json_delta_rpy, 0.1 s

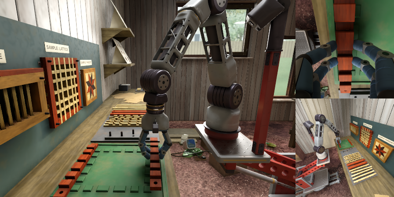R 637 273 926, 0 0 -100, 100 0 0, 26, tips 18 -20 147, 18 22 147, -18 21 146, -18 -21 147. Camera 657 808 1245, 1 -97 -23, -100 -1 0

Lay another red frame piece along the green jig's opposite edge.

{"arm": {"position": {"x": 0.1, "y": 0.6, "z": -6.2}, "rotation": {"roll": -0.2, "pitch": -0.1, "yaw": -0.2}, "grip": 0.09}}
